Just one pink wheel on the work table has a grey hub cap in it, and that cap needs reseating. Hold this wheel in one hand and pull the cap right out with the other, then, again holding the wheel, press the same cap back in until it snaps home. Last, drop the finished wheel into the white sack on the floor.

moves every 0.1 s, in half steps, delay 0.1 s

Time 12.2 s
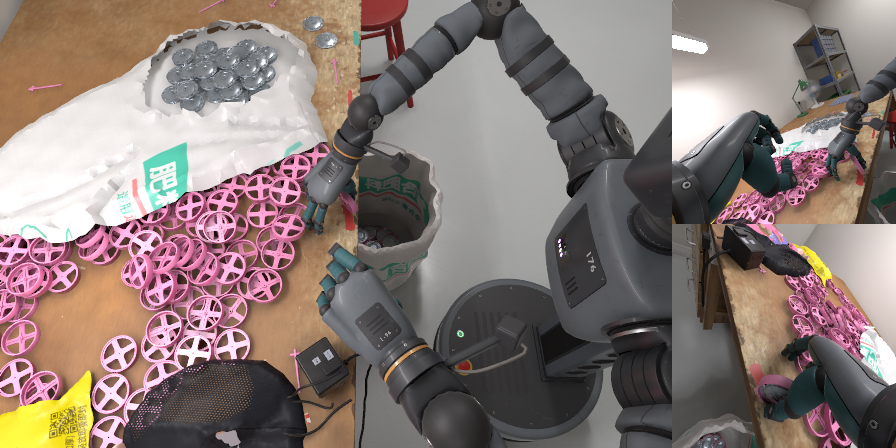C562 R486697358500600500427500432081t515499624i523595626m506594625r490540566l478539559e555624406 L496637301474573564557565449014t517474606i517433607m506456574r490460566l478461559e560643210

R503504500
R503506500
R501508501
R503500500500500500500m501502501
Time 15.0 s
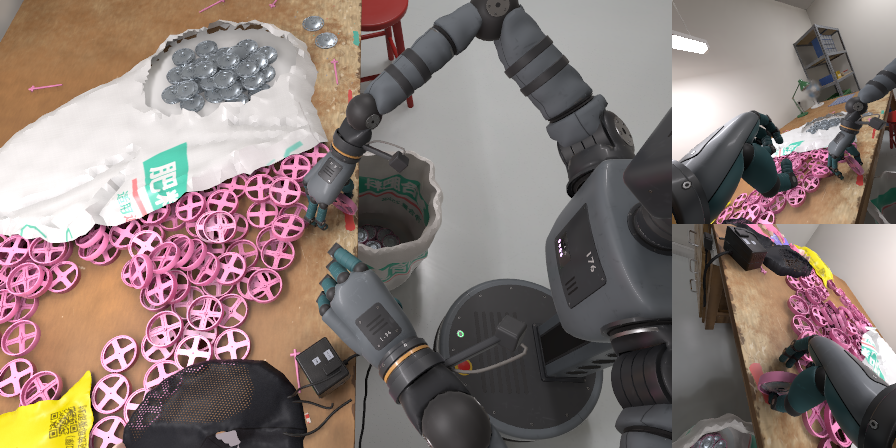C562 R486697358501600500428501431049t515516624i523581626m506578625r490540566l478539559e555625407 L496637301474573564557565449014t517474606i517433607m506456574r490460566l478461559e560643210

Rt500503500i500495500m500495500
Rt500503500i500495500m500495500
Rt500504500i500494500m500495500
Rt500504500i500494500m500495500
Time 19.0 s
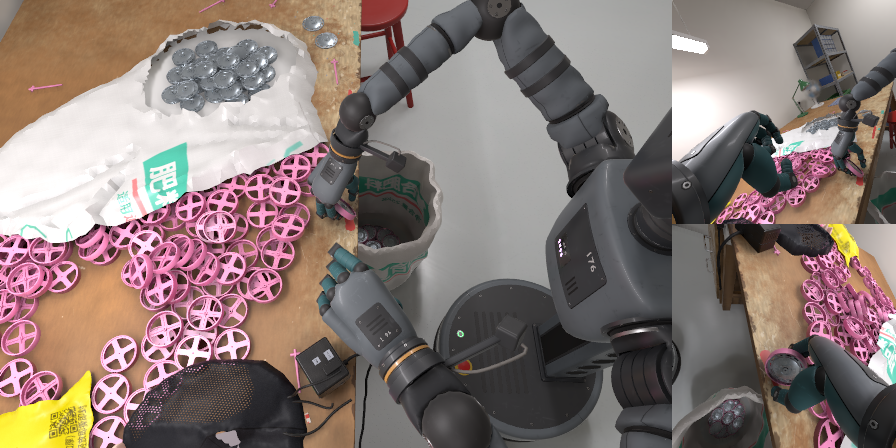C562 R491696362516598515429522433030t515522624i523566624m506569625r490540561l478540555e553620402 L496637301474573564557565449014t517474606i517433607m506456574r490460566l478461559e560643210

Rt500482500i500531499m501526500r500500502l500500502
Rt500483500i500536497m500530498r500500502
Rt500489499i499532495m500526497r500500502l501500501
Ri499525494m500519497r500500502l501500501
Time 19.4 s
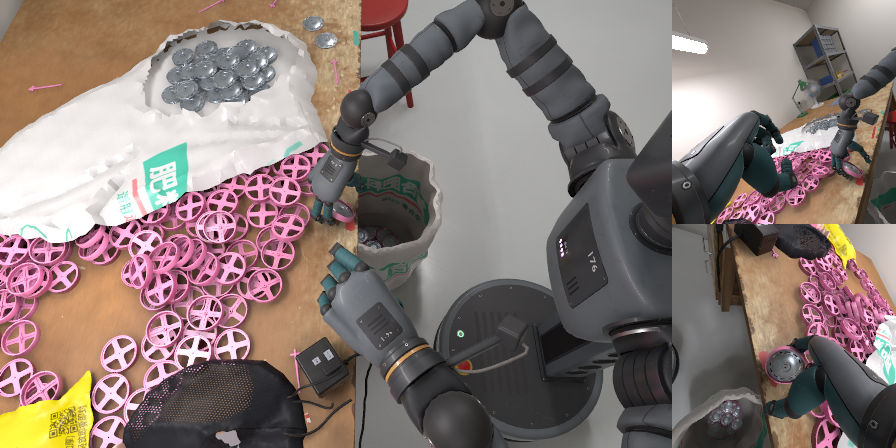C562 R491695361514598514429520433087t515499625i523601624m506600623r490540564l478540558e553620402 L496637301474573564557565449014t517474606i517433607m506456574r490460566l478461559e560643210

Rt500499500m500511499
Ri501494502m500510500l500499501
Ri501485505m500509501
Ri501484505m500508502
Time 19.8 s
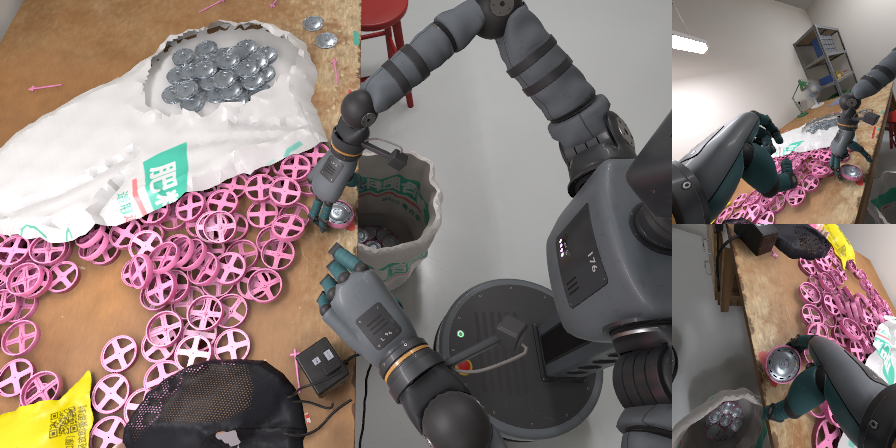C562 R490695361514598514429520433092t515498624i523609621m507600622r490540565l479539559e553620402 L496637301474573564557565449014t517474606i517433607m506456574r490460566l478461559e560643210

R504510502499500499500i500489503
R506512500496500501500i500491502m499506502
R506512500496500504500m499505502
R506510500494500505500i500499500m500505502
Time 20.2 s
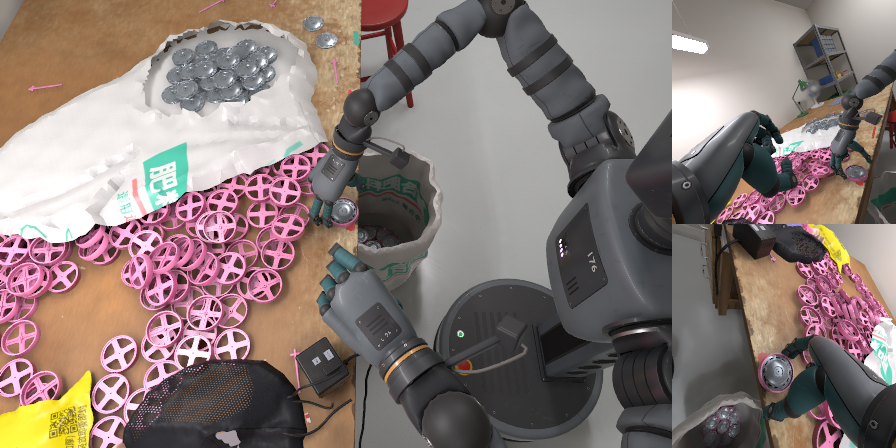C562 R490695361510599510428514432084t515498625i524594626m506599625r490540566l478539559e555621404 L496637301474573564557565449014t517474606i517433607m506456574r490460566l478461559e560643210

R504510499491500508500i500501500
R503508497491500508500i500502500m501505501
R503506497491500508500m501503500
R503504497493498507500m501500500
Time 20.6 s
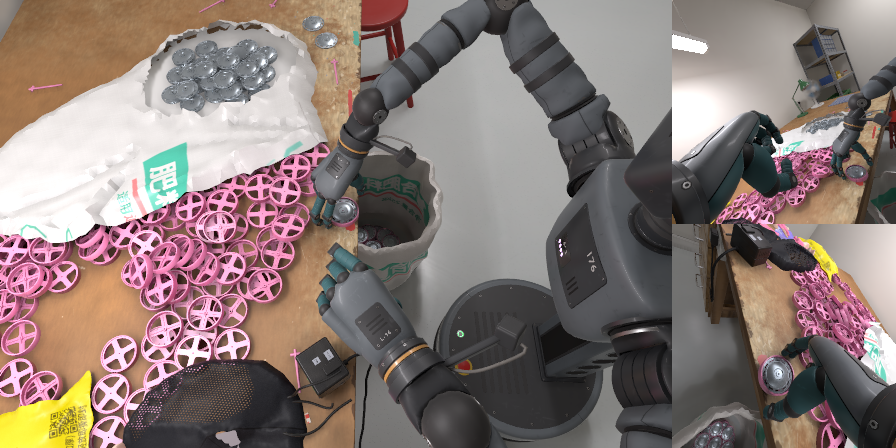C562 R490696360504600503427505432086t515498625i524596626m506603626r490540566l478539559e557623408 L496637301474573564557565449014t517474606i517433607m506456574r490460566l478461559e560643210

R502502496496498504500m500498500
R500500494499500501500m500496500
R497500494m500495499
R497500494m500495499
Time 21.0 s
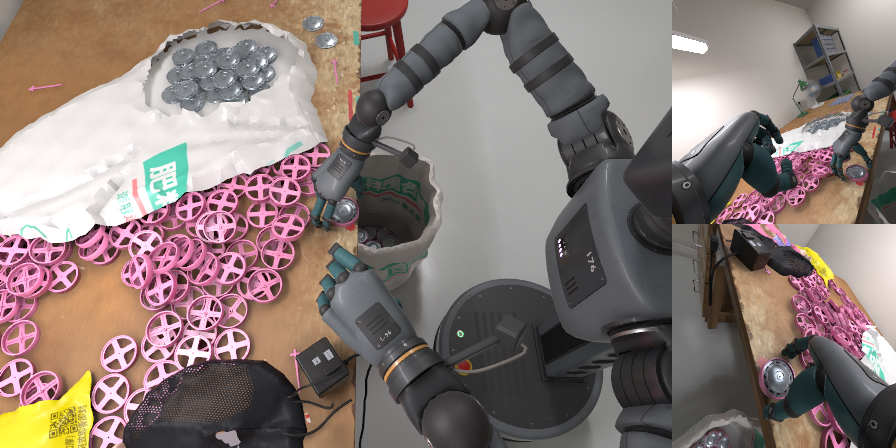C562 R490697359501600500427501431085t515498625i524596626m506600626r490540566l478539559e558624409 L496637301474573564557565449014t517474606i517433607m506456574r490460566l478461559e560643210

R497498494
R499498496
R500500494
R499500493
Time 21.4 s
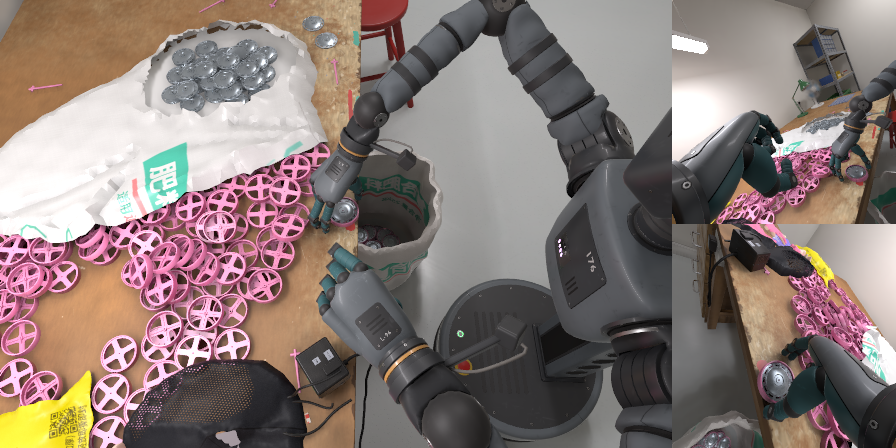C562 R489697358501600500427501431083t515498625i524596626m506596625r490540566l478539559e557624408 L496637301474573564557565449014t517474606i517433607m506456574r490460566l478461559e560643210

R497498494
R499498496
R499500496
R497500494
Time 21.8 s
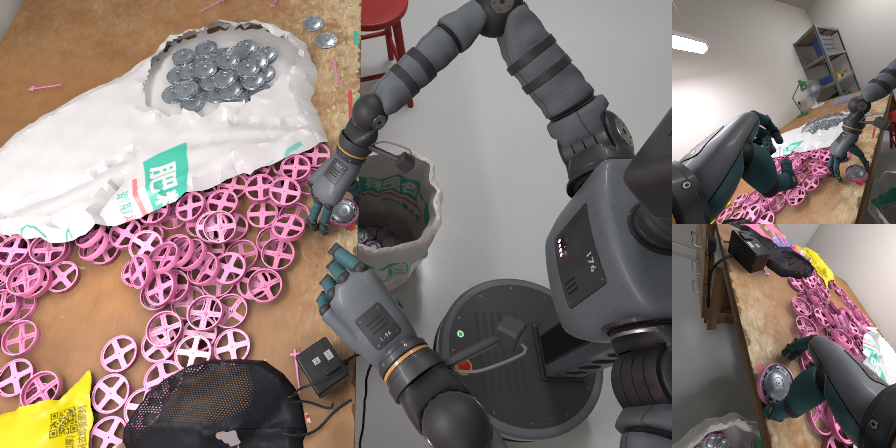C562 R488697357501600500427501431083t515498625i524596626m506596625r490540566l478539559e556624407 L496637301474573564557565449014t517474606i517433607m506456574r490460566l478461559e560643210

R497500494
R500500494
R500500494
R499500496
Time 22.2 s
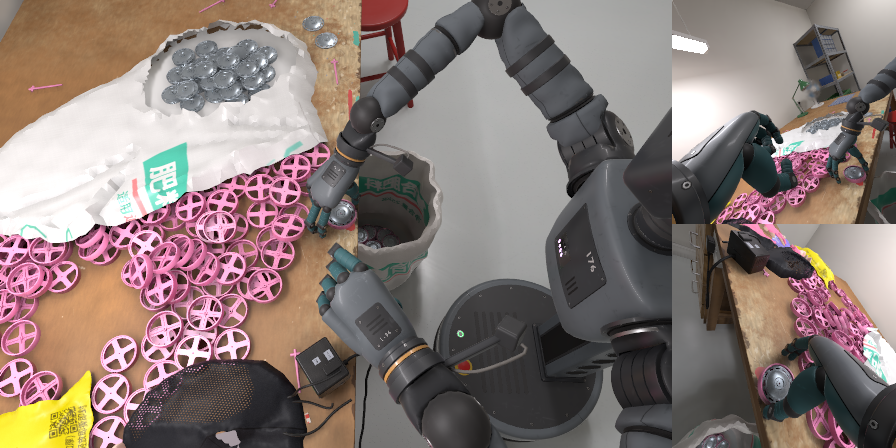C562 R487697356501600500427501431083t515498625i524596626m506596625r490540566l478539559e555623406 L496637301474573564557565449014t517474606i517433607m506456574r490460566l478461559e560643210

R499498496
R499498496
hold
R501500499
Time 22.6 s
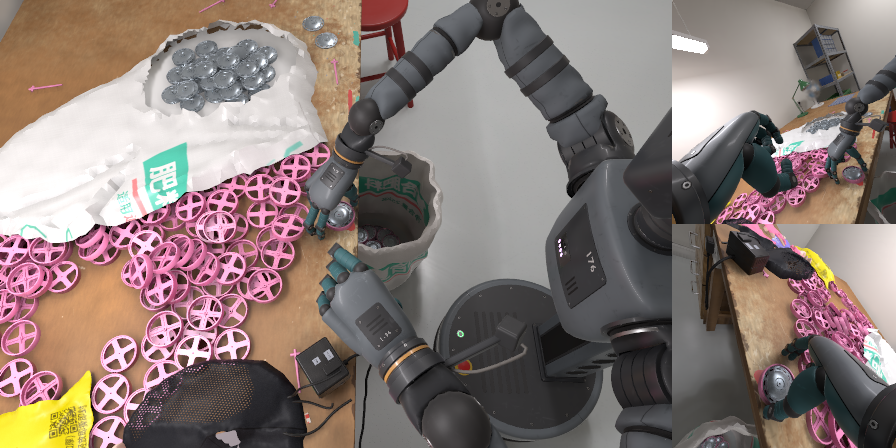C562 R487697355501600500427501431083t515498625i524596626m506596625r490540566l478539559e554623405 L496637301474573564557565449014t517474606i517433607m506456574r490460566l478461559e560643210

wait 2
R504500504t500502500i500498500m500498500
R507500507t500504500
R508500509t500501500i500499500
R507500507t500505500i500498500m500497500r500501500
